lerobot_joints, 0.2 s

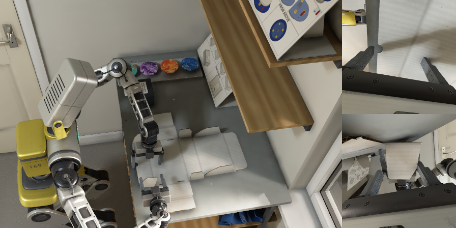R joints 85 76 -108 106 -7 56 -108, 379 -180 863, 1 98 -20, -100 2 1, 78. L joints 114 2 -119 91 -53 57 -19, 378 -75 822, -11 -17 -98, 99 -1 -11, 109. Torso joints 273. Base. Camera 197 -1030 2433, 17 59 -79, 97 -23 4
{"right_j1.pos": 84.5, "right_j2.pos": 75.9, "right_j3.pos": -107.6, "right_j4.pos": 105.6, "right_j5.pos": -7.4, "right_j6.pos": 55.9, "right_j7.pos": -107.8, "right_grip.pos": 71, "left_j1.pos": 114.4, "left_j2.pos": 1.5, "left_j3.pos": -118.7, "left_j4.pos": 90.7, "left_j5.pos": -52.6, "left_j6.pos": 56.7, "left_j7.pos": -18.7, "left_grip.pos": 99, "t1.pos": 273.3, "forward.pos": 0.0, "left.pos": 0.0, "turn_left.pos": 0.0}

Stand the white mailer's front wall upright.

{"right_j1.pos": 84.2, "right_j2.pos": 76.1, "right_j3.pos": -107.1, "right_j4.pos": 105.8, "right_j5.pos": -8.0, "right_j6.pos": 55.9, "right_j7.pos": -107.2, "right_grip.pos": 70, "left_j1.pos": 114.2, "left_j2.pos": 1.5, "left_j3.pos": -118.5, "left_j4.pos": 90.2, "left_j5.pos": -52.1, "left_j6.pos": 57.4, "left_j7.pos": -19.2, "left_grip.pos": 100, "t1.pos": 272.3, "forward.pos": 0.2, "left.pos": 0.0, "turn_left.pos": 0.0}
